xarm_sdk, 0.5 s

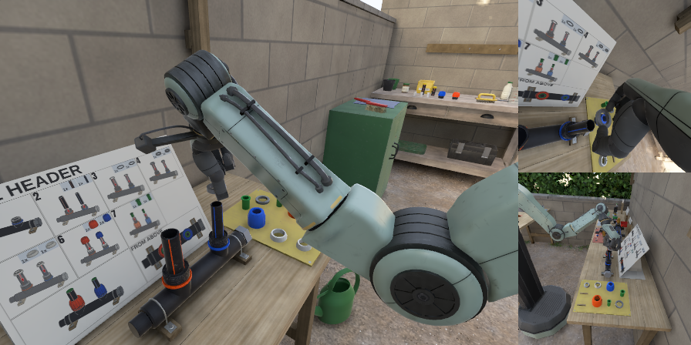R 690 61 198, -12 -21 -97, 88 -48 0, 20, tips 22 29 128, 22 84 131, 8 53 82, -13 49 73. Base. Camera 287 359 475, 63 -65 -43, -71 -70 2
arm.set_servo_cartesian([689.9, 60.8, 198.1, -179.9, 14.0, 61.2])
arm.set_gripper_position(151)
arm.move_thumb(22.0, 28.9, 128.0)
arm.move_index(22.4, 84.3, 130.7)
arm.move_middle(8.1, 52.5, 82.4)
arm.move_ring(-13.3, 49.3, 73.1)
base.move(0.0, 0.0, 0.0)

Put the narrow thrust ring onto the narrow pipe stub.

arm.set_servo_cartesian([680.2, 71.0, 165.0, -179.7, 14.0, 61.3])
arm.set_gripper_position(137)
arm.move_thumb(21.9, 29.8, 127.5)
arm.move_index(22.5, 82.1, 130.1)
arm.move_middle(8.1, 53.1, 82.5)
arm.move_ring(-13.3, 49.6, 73.7)
base.move(0.1, 0.0, 0.0)
